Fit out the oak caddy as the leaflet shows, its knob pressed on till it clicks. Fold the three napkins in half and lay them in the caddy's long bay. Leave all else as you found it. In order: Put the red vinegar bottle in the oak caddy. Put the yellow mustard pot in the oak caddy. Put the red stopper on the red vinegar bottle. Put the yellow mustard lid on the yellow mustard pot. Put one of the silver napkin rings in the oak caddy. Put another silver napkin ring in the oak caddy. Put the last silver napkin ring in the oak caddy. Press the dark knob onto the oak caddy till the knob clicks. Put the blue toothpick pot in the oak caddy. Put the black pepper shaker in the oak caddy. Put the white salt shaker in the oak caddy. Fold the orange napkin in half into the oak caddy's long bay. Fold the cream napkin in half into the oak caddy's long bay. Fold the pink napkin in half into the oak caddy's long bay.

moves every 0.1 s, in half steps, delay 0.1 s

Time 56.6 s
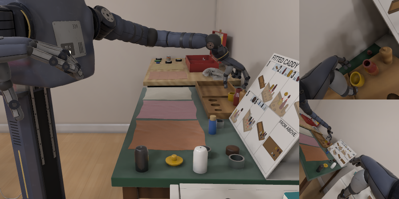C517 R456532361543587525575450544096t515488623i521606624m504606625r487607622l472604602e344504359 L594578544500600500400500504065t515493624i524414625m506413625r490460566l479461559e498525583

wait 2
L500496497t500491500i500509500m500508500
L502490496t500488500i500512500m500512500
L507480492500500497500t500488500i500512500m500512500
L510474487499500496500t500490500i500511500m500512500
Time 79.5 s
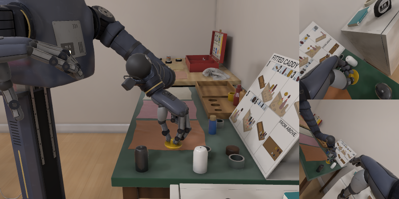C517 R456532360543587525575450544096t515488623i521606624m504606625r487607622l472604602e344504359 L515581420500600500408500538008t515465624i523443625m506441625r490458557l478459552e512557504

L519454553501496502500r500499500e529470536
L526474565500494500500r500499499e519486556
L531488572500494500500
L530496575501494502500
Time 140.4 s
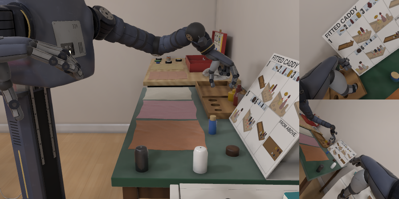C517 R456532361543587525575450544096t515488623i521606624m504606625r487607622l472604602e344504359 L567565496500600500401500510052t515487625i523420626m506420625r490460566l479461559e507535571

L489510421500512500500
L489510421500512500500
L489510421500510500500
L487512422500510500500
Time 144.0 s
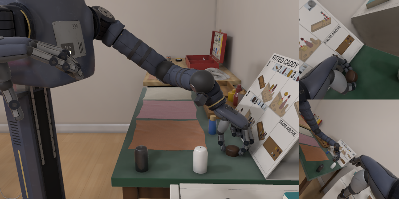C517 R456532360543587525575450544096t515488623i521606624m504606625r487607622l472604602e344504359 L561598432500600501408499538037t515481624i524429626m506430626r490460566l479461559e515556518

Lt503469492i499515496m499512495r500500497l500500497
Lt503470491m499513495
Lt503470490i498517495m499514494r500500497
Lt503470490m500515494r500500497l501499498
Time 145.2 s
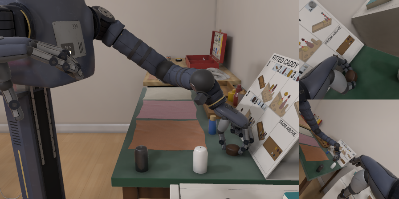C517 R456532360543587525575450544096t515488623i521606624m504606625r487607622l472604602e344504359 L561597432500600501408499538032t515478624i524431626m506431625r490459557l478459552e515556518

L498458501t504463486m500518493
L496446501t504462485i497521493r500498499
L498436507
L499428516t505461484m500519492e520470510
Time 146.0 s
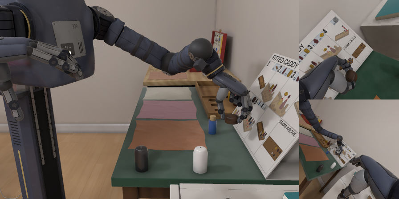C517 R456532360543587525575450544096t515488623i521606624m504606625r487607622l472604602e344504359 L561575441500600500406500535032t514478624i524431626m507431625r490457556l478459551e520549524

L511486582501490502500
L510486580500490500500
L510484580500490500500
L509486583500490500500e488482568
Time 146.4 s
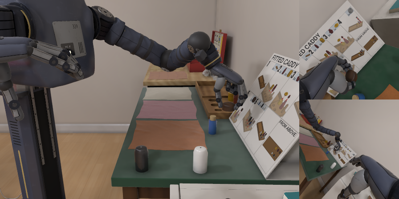C517 R456532360543587525575450544096t515488623i521606624m504606625r487607622l472604602e344504359 L563571458500600500404500527032t514478624i524431626m507431625r490457556l478459551e519547538

L511486582500490500500e486480568
L511486582500490500500e483480565
L510486580501490502500e480478564
L510486580501490502500
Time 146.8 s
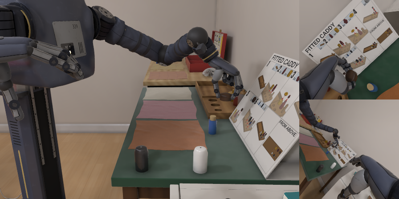C517 R456532361543587525575450544096t515488623i521606624m504606625r487607622l472604602e344504359 L565568476500600500402500520032t514478624i524431626m507431625r490457556l478459551e515544552

L511486582500490500500
L509486583500490500500
L511486582500490500500
L512486580500488500500
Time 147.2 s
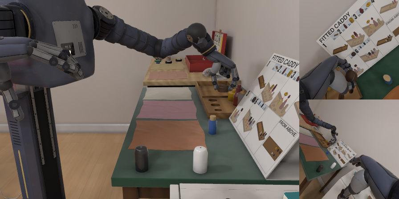C517 R456532361543587525575450544096t515488623i521606624m504606625r487607622l472604602e344504359 L567565493500600500401500513032t514478624i524431626m507431625r490457556l478459551e510538566

L523488575500488500500
L540492567500490500500
L559500549501494502500
L572504524t506461484
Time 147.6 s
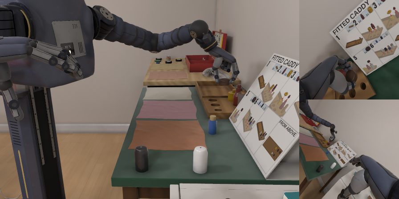C517 R456532361543587525575450544096t515488623i521606624m504606625r487607622l472604602e344504359 L573563509500600500400500505032t514478624i524431626m507431625r490457556l478459551e504532576

L575508507
L569510499
L555512497
L539514496500500497500
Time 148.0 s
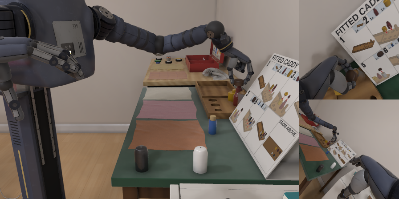C517 R456532360543587525575450544096t515488623i521606624m504606625r487607622l472604602e344504359 L588565511499600500400499505032t516478624i524431626m506431625r490457556l478459551e509534569

L523516498
L509516498
L502512499
hold
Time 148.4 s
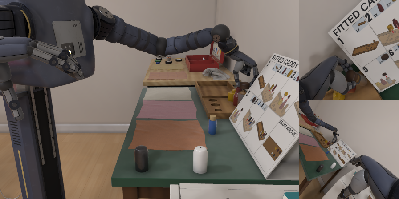C517 R456532360543587525575450544096t515488623i521606624m504606625r487607622l472604602e344504359 L593568510500600500400500505032t516478624i524431626m506431625r490457556l478459551e511536566

hold
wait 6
L498500501
L498502501
L498504501
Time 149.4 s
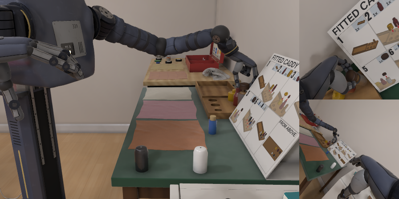C517 R456532360543587525575450544096t515488623i521606624m504606625r487607622l472604602e344504359 L593569510500600500400500505032t516478624i524431626m506431625r490457556l478459551e511536566

L500504500
L500504500
L500504500
L500506500
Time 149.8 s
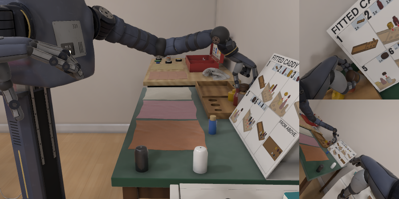C517 R456532360543587525575450544096t515488623i521606624m504606625r487607622l472604602e344504359 L593570510500600500400500505032t516478624i524431626m506431625r490457556l478459551e510536566

L500506500
L500504500
L500504500
L500506500
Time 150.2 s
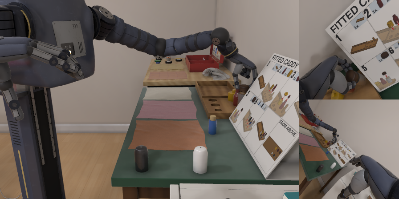C517 R456532360543587525575450544096t515488623i521606624m504606625r487607622l472604602e344504359 L593571510500600500400500505032t516478624i524431626m506431625r490457556l478459551e510537566

L500506500
L498504501e501494504
L498504501
L500504500
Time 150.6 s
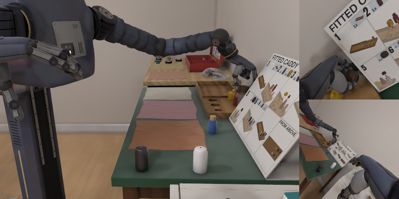C517 R456532360543587525575450544096t515488623i521606624m504606625r487607622l472604602e344504359 L593572510500600500400500504032t516478624i524431626m506431625r490457556l478459551e510537566

Lt503461485i497522492
L500504500
hold
hold
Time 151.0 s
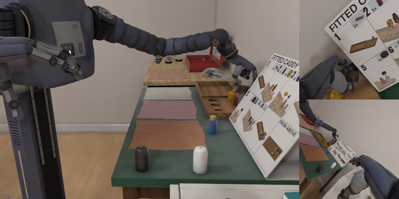C517 R456532360543587525575450544096t515488623i521606624m504606625r487607622l472604602e344504359 L593572510500600500400500504032t515478624i524431625m506431625r490457556l478459551e510536567

L500508500
L500512500
L500516500
L501520502
L501522502
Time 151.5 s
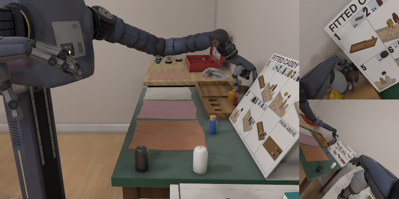C517 R456532360543587525575450544096t515488623i521606624m504606625r487607622l472604602e344504359 L593572510500600500400500504032t515478624i524432625m506431625r490457556l478459551e510536567

L501524502
hold
L501526502
hold
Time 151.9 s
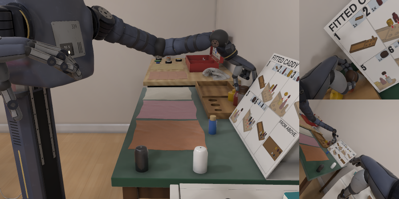C517 R455532360543587525575450544096t515488623i521606624m504606625r487607622l472604602e344504359 L593572510501600500400501505031t515478624i524432625m506432625r490457556l478459551e510537567

L500526503
L498524501
hold
L498526501
L500528503
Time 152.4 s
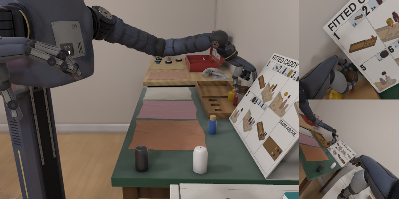C517 R455532360543587525575450544096t515488623i521606624m504606625r487607622l472604602e344504359 L593573510501600500400501504031t515478624i524433625m506432624r490457556l478459551e510537567

Lt505460485i497520494m499517494
hold
L500528503
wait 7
L501512502501500502500
L500520503501500504500
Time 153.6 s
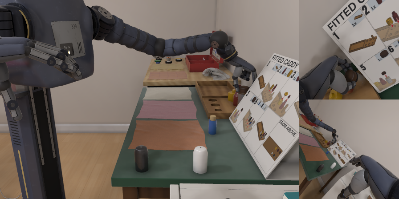C517 R455532360543587525575450544096t515488623i521606624m504606625r487607622l472604602e344504359 L593573510501600500400501505030t515478624i525433625m505432624r490457556l478459551e510537567

hold
hold
L500518503
L500516503
hold
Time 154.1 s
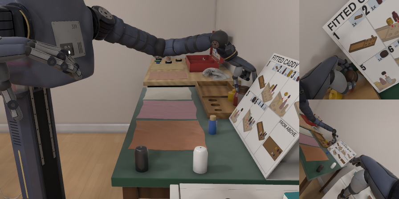C517 R456532360543587525575450544096t515488623i521606624m504606625r487607622l472604602e344504359 L593573510501600500400501505030t515478624i525433625m505432624r490457556l478459551e510537567

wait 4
L500512503
L500510503
L500506503
L500504503
hold
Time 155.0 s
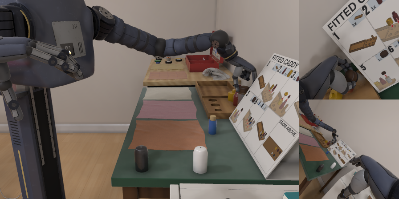C517 R456532360543587525575450544096t515488623i521606624m504606625r487607622l472604602e344504359 L593573510500600500400500505030t515478624i525433625m505432625r490457556l478459551e510537567

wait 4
L500502503
L500500503
Lt504461484m500518492
L500498503
L500496503
L498494501
hold
hold
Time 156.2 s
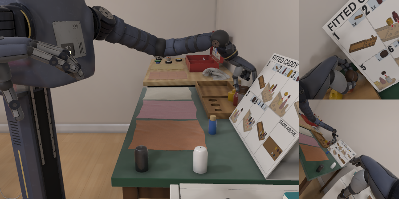C517 R456532360543587525575450544096t515488623i521606624m504606625r487607622l472604602e344504359 L593573510500600500400500505030t515477624i525433625m505432625r490457556l478459551e510537567

hold
hold
hold
L498498501500500500500
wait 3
Lt502475493i498512497m500511496
Lt500496499i500502499m500502499
Lt500501500i500499500m500499500
Lt500502500i500498500m500498500
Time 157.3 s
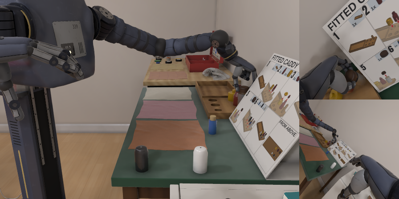C517 R456532360543587525575450544096t515488623i521606624m504606625r487607622l472604602e344504359 L593573510500600500400500505032t515478624i525432626m505431625r490457556l478459551e510537567

Lt500503500i499497500m500497500
Lt500506500i499495500m500494500r500501501l500501501
Lt500509499i499489499m500488500r500503503l500501504
Lt500506500i499491500m501492501r500502506l500501503
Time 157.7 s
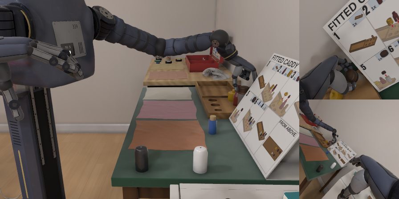C517 R456532360543587525575450544096t515488623i521606624m504606625r487607622l472604602e344504359 L592573510500600500400500505040t515482624i525427626m505427625r490458556l478459551e510537567

Li499495500m501496500l501501506
Lr500500503
Lt500499500m500501500r500500502l500501504
Lr500500502
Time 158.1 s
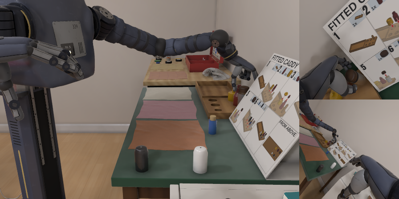C517 R456532361543587525575450544096t515488623i521606624m504606625r487607622l472604602e344504359 L592573510500600500400500505054t515488624i524419625m506419625r490460562l479460557e510537567

hold
Lr500500502
hold
Lr500500502
L500498500
L500492500
L500484500
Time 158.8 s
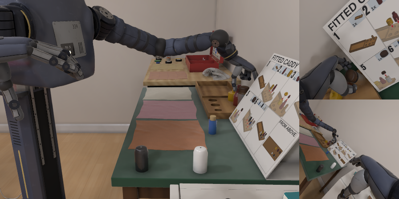C517 R456532360543587525575450544096t515488623i521606624m504606625r487607622l472604602e344504359 L592572510500600500400500505053t515487624i524419625m506420625r491460566l478461559e510537567

L501476502
L501472502
L500470500
L500474500
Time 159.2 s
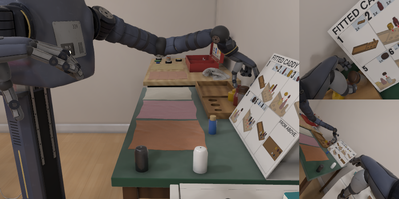C517 R456532360543587525575450544096t515488623i521606624m504606625r487607622l472604602e344504359 L593568511500600500400500505053t515487624i524419625m506420625r490460566l478461559e511535567

L500480500
L500488500
hold
hold
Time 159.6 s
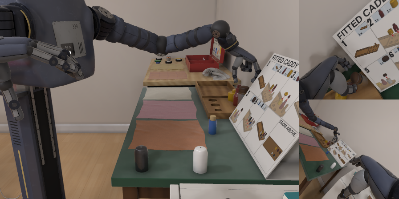C517 R456532360543587525575450544096t515488623i521606624m504606625r487607622l472604602e344504359 L593564510500600500400500505053t515487624i524419625m506420625r490460566l478461559e511534566

hold
L494500499i500501500m500501500
L489500498t500495500i500502500m500502500r500500499l501500500
L480498500t500496500i500503500m500503500r499500500
L470498500t500496500i500502500
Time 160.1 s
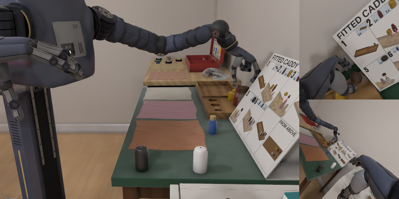C517 R456532360543587525575450544096t515488623i521606624m504606625r487607622l472604602e344504359 L592563510500600500400500505051t515486624i524420625m506421625r490460566l478461559e511534567

L457498499t500492499i500505499m500505499r500500498l500500499
L446498495t500498500i500501500m500501500r501500500l500500501
L437496492t500493499i500504499m500504499r500500499l500500499
L430498487t500503500i500500501m500499500r500500501l500500501
